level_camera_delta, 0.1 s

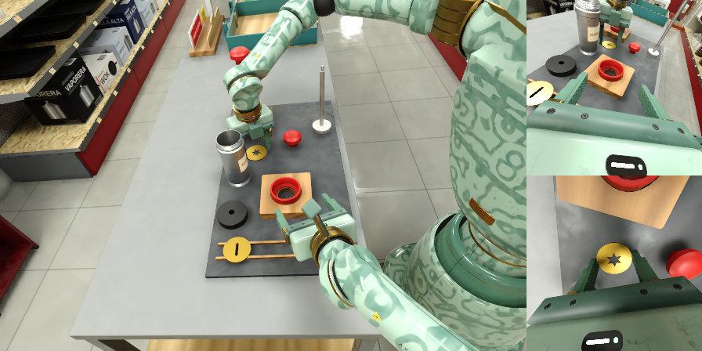R -95 602 650, 0 100 0, 90 0 43, 59. L 15 527 387, -27 37 89, 96 0 29, 90. Base. Camera 1383, -9 73 67, 99 12 0

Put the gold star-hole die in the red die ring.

R500494501500500500488 L500500500 B500500500
